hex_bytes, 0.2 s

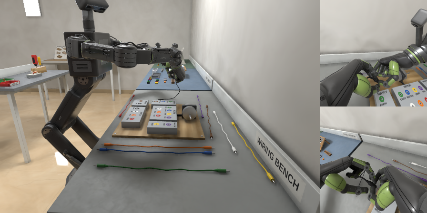R 78 240 1197, -45 66 60, 89 37 26, 0, tips 19 35 106, 20 56 107, 6 45 63, -10 43 56, -22 42 51. L 81 216 1210, 3 72 -69, -100 5 2, 23, tips 15 -28 125, 24 -65 125, 6 -65 125, -10 -40 66, -22 -39 60. Base. Camera 407, 0 33 94, 100 0 0

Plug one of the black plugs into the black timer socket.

800800800800800800FFF800800800800800800800800800800800800800800800800800800800800800D977FE7B480080A83D7FE7F682E7FA800800800800800800800800800
